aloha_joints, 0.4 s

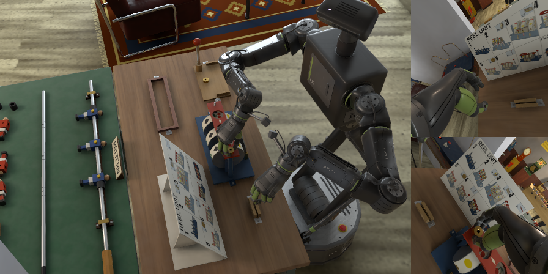R joints 74 11 -70 101 43 -93 61, 483 63 1027, -1 -1 -100, 95 31 -1, 19, tips 16 30 124, 24 63 125, 6 63 126, -10 43 56, -22 42 51. L joints 74 69 -59 121 61 -87 59, 470 316 1080, 1 -1 -100, -98 -21 -1, 34, tips 15 -23 124, 24 -72 125, 7 -71 126, -10 -40 66, -21 -39 60. Torso joints 458. Base. Camera 884 1036 2392, -19 -60 -77, -94 35 -4
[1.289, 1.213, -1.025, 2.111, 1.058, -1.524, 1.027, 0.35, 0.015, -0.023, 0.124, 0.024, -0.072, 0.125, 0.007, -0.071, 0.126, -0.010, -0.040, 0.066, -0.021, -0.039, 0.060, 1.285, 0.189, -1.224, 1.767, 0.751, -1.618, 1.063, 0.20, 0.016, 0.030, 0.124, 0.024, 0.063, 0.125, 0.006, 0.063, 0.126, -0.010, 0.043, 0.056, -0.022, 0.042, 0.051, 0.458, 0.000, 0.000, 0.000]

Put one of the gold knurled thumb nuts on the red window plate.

[1.289, 1.209, -1.025, 2.113, 1.056, -1.527, 1.030, 0.35, 0.015, -0.023, 0.124, 0.024, -0.072, 0.125, 0.007, -0.071, 0.125, -0.010, -0.040, 0.066, -0.021, -0.039, 0.060, 1.450, 0.039, -1.416, 1.627, 0.809, -1.885, 1.723, 0.04, 0.015, 0.046, 0.119, 0.023, 0.055, 0.123, 0.006, 0.055, 0.123, -0.010, 0.044, 0.056, -0.021, 0.041, 0.052, 0.458, 0.000, 0.000, 0.000]
